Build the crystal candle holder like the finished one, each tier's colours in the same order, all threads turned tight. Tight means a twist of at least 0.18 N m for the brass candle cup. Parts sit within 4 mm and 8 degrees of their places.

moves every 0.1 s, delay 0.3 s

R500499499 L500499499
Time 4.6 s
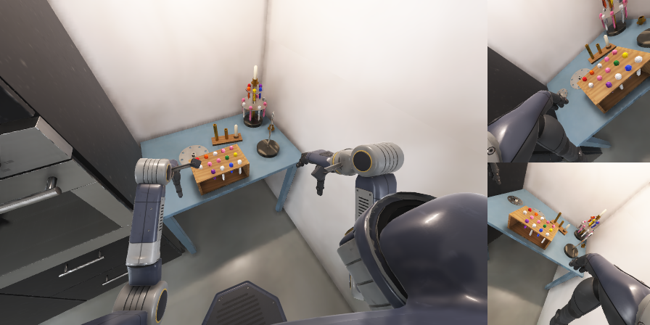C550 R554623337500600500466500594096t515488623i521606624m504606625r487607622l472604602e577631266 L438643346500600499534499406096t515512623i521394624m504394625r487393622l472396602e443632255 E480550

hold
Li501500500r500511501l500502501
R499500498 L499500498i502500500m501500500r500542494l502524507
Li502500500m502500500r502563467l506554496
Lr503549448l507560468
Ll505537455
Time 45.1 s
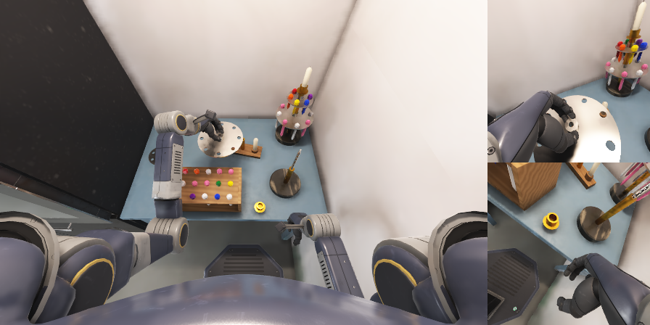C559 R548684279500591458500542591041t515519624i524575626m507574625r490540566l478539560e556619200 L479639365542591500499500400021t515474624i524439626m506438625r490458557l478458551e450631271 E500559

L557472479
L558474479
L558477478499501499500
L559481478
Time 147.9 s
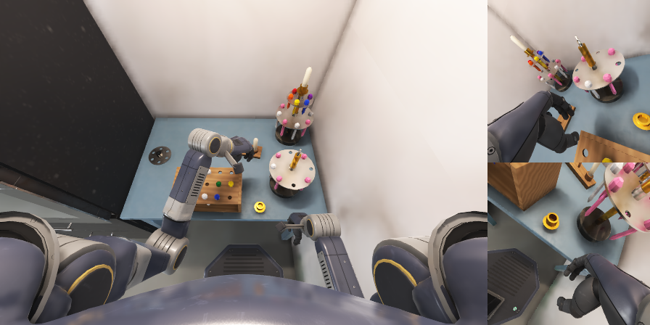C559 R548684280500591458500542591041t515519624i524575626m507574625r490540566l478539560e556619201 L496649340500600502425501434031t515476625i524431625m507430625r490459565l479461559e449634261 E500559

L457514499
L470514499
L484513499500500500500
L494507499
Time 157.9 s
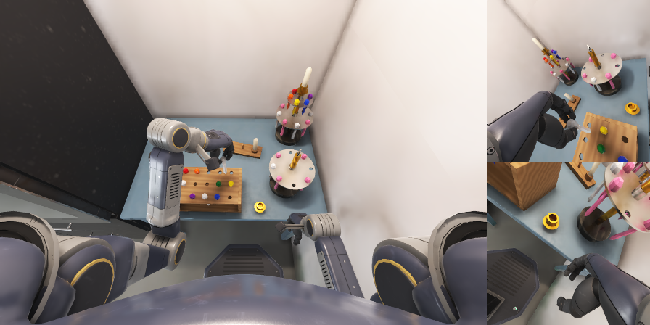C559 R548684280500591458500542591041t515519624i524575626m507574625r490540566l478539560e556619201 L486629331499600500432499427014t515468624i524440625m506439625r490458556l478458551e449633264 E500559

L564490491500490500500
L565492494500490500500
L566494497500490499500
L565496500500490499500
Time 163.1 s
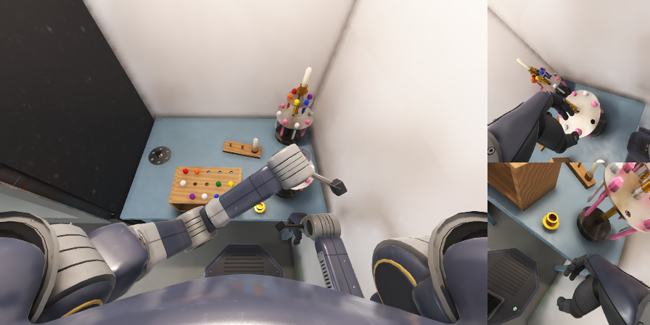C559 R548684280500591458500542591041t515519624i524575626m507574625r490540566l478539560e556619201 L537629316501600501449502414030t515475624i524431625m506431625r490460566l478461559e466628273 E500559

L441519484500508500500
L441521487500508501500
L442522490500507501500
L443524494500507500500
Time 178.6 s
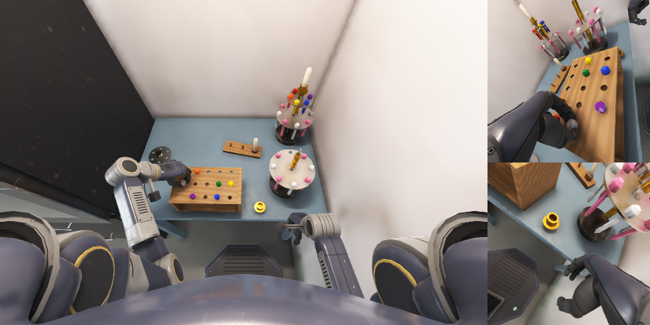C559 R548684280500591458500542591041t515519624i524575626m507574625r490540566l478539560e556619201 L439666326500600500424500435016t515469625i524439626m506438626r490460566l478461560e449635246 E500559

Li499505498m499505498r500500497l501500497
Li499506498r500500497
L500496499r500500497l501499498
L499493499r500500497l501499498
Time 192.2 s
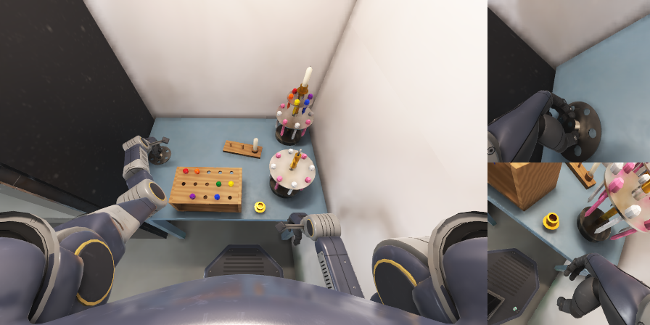C559 R548684279500591458500542591041t515519624i524575626m507574625r490540566l478539560e556619200 L391694380500600500535500406024t515475624i524438626m506435626r490460566l479460560e433619290 E500559

L502494499t501490498i499505499m500502499
L506484498t500490498i499505499m500504498r500500497l501500497
L517475496501501500500t501489497i499506498m500506497r500500497l501499498e519511488
L533467492501502500500t501488497i499507498l501499498
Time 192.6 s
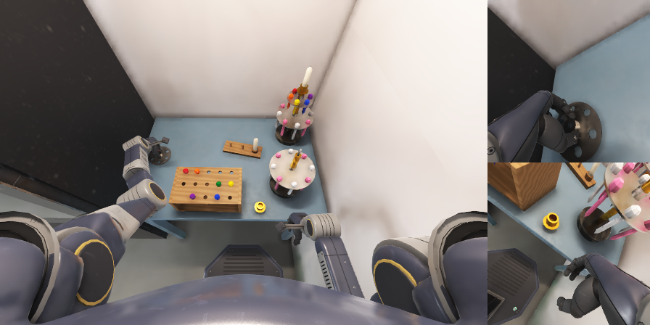C559 R548684279500591458500542591041t515519624i524575626m507574625r490540566l478539560e556619200 L391694380500600499535500406021t515474624i524439626m506437626r490460564l479460558e433619290 E500559

L546464488500504500500t501486496i499508497r500500497l500500498
L552464486500505500500t501484496m499507497l500500498
L553465486500505500500t502483495i498509497m499508497r500499497l500500498
L554467486499505499500l500499498
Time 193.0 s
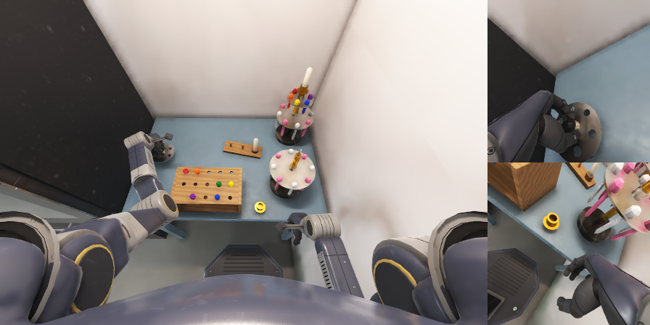C559 R548684279500591458500542591041t515519624i524575626m507574625r490540566l478539560e557619200 L401683378500600500533501406021t515474624i524440626m507437625r490460561l479460555e441624285 E500559

L554468487499506499500r500499498l500499498
L555469487499506499500r500499498
L555470486500506500500
L555470486500507500500
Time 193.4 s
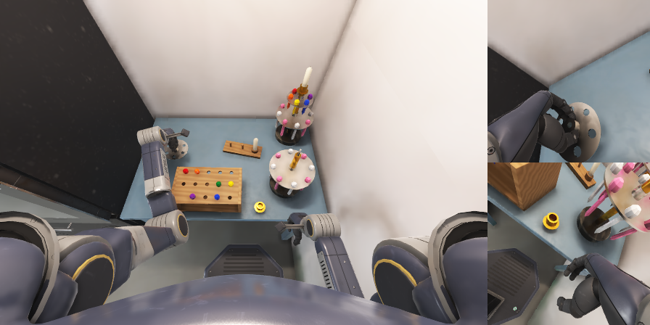C559 R548684280500591458500542591041t515519624i524575626m507574625r490540566l478539560e556619200 L424669372500600500526500403020t515473624i524440625m506437625r490459558l478459552e449630274 E500559

L556471485499507500500t501484496r499498499
L556471486499507499500
L555471486500508499500
L555471486500508500500
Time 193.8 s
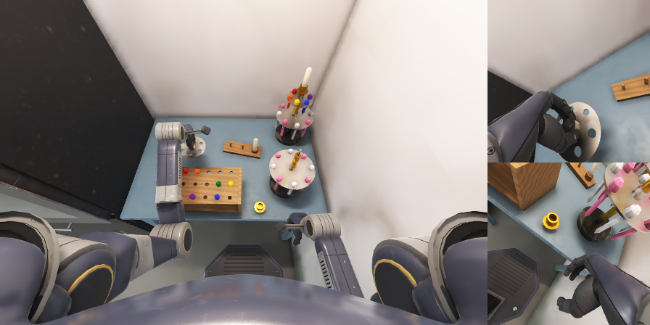C559 R548684280500591458500542591041t515519624i524575626m507574625r490540566l478539560e556619201 L447656366499600500516501401020t515473624i524440626m506437625r490458556l478459551e453632268 E500559

L556472485499507500500
L555473485500507500500
L555474486500507500500
L556474486499507500500
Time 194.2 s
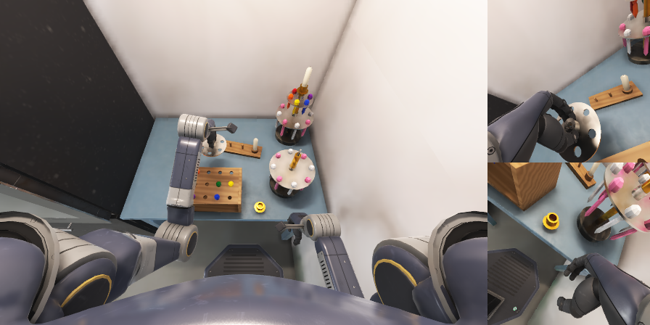C559 R548684280500591458500542591041t515519624i524575626m507574625r490540566l478539560e556619201 L472643360499600500505500400020t515473624i524440625m506437625r490457556l478459551e456631268 E500559

L556474485499507499500
L555475485500506499500
L556476485500506500500
L557477484500506500500
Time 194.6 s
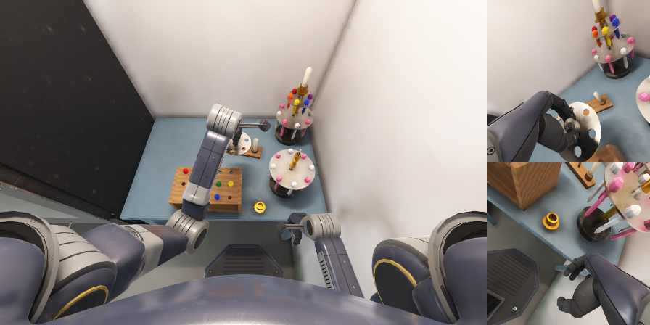C559 R548684280500591458500542591041t515519624i524575626m507574625r490540566l478539560e556619201 L496632354499600500495500400020t515473624i524440625m506437625r490457556l478459551e462628274 E500559

L557479484500505500500
L557481484500505500500
L555485485500505499500
L551491486500503499500
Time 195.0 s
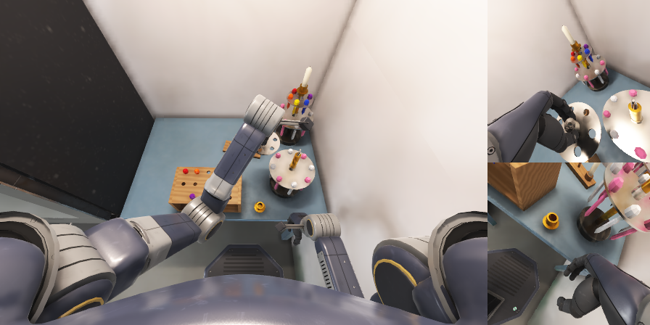C559 R548684280500591458500542591041t515519624i524575626m507574625r490540566l478539560e556619200 L521622348499600500486500401020t515473624i524440625m506437625r490457556l478459551e473622280 E500559

L540499489500502499500
L523508493
L508511496
L501506498
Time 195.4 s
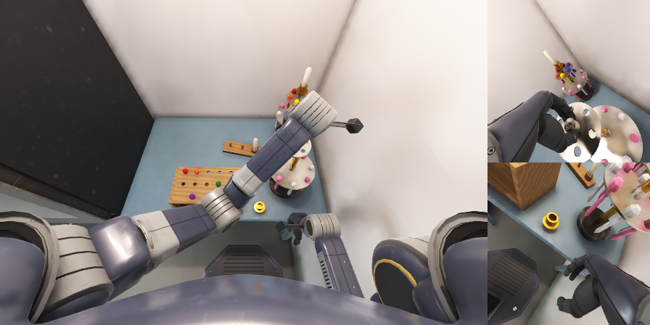C559 R548684280500591458500542591041t515519624i524575626m507574625r490540566l478539560e556619200 L545617342499600500481500402020t515473624i524440625m506437625r490457556l478459551e485614283 E500559

L499501499500501500500
hold
hold
hold
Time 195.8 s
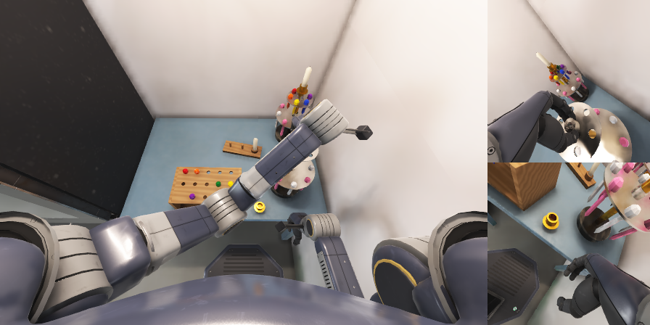C559 R548684280500591458500542591041t515519624i524575626m507574625r490540566l478539560e556619201 L549621341500600500480500402020t515473624i524440625m506437625r490457556l478459551e487613282 E500559

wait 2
Lt500483495m500507497
hold
L497499498
hold
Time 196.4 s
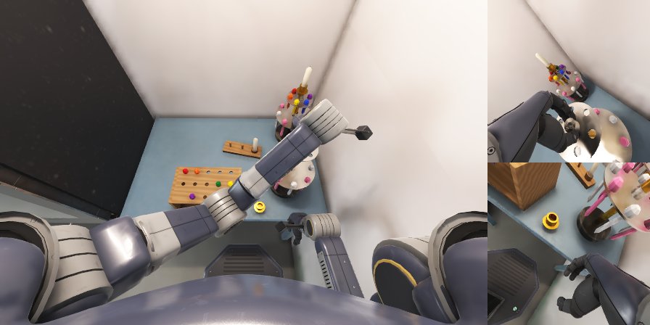C559 R548684280500591458500542591041t515519624i524575626m507574625r490540566l478539560e556619201 L549621341499600500479500402020t515473624i524440625m506437625r490457556l478459551e487613282 E500559

hold
hold
L499501497501499498500
L499505496502498497500
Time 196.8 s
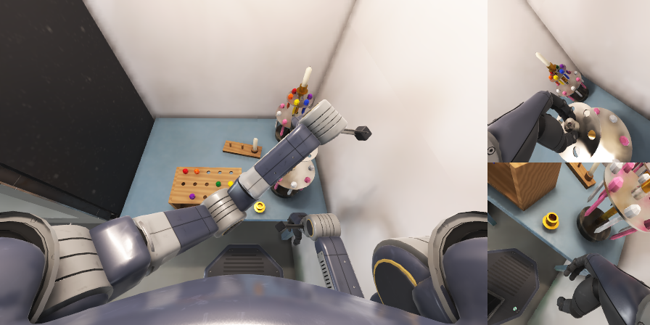C559 R548684280500591458500542591041t515519624i524575626m507574625r490540566l478539560e556619201 L549621341499600500479499402020t514473624i524440625m506437625r490457556l478459551e487613281 E500559

L499508496
L499509497500499499500
L500509499
L499510499t503484496
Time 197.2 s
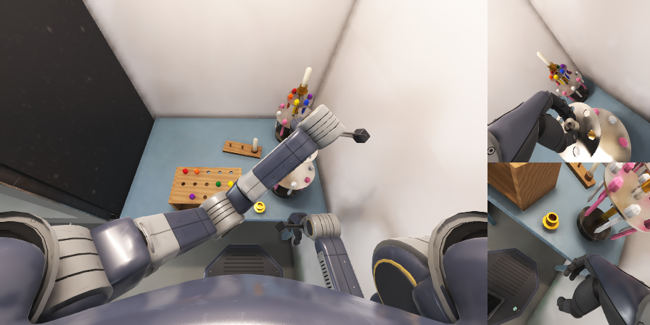C559 R548684280500591458500542591041t515519624i524575626m507574625r490540566l478539560e556619201 L549623340502600501481502402020t513473624i524440625m506437625r490457556l478459551e486615280 E500559

L499510499
L499508499
L499507499
L499507499
